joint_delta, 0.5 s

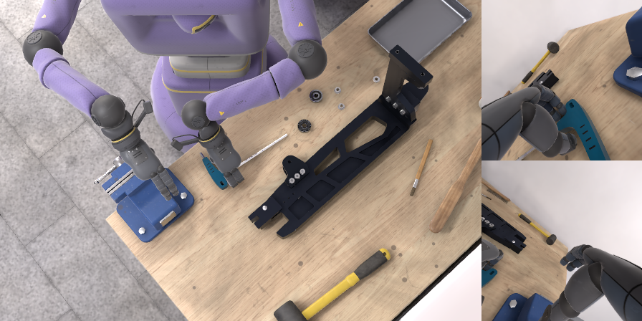R joints 112 13 -80 64 -100 60 -162, 687 -7 182, 15 11 -98, 80 57 19, 83, tips 17 -11 104, 26 92 107, 7 92 107. L joints 105 18 -95 87 59 -101 106, 616 128 15, -3 4 -100, -75 -66 -1, 33, tips 17 -16 105, 26 -64 106, 7 -64 106. Torso joints 240. Camera 1175 323 1672, -33 -9 -94, -4 100 -8

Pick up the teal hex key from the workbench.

R500500500501500500501500 L499492500489499501497485t500493500i500509500m500509500
